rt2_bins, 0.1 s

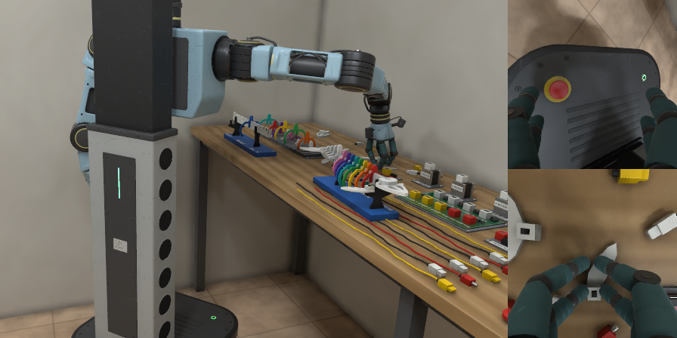R 443 -541 781, 14 -12 -98, -65 -76 0, 4, tips 18 -10 131, 19 10 131, -19 16 131, -19 -12 131. L 126 107 345, 19 -49 -85, -5 -87 49, 112, tips 19 66 131, 19 -66 131, -19 -66 131, -19 66 131. Base. Camera -1116 -833 1173, 87 41 -27, 44 -90 5

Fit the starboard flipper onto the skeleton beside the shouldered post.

0 128 128 134 128 128 128 248 128 128 128 128 128 128 128 128 128 128 128 128 128 128 128 128 128 128 0 128 128 128 128 128 128 128 128 128 128 128 128 128 128 128
